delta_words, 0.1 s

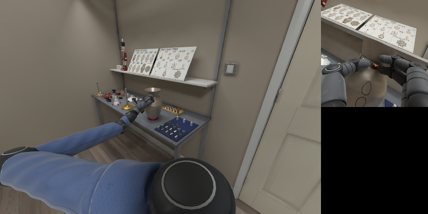R -94 317 968, 43 -27 86, 78 -38 -51, 21, tips 0 -23 159, 15 21 160, -15 21 160. Base. Head -72 22. Camera 1284, 0 38 92, 100 0 0

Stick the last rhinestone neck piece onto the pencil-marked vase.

R left 2 down 2 near 1 tipaway 0 open 1t500500500i500500500m500500500 B500500500 E500500
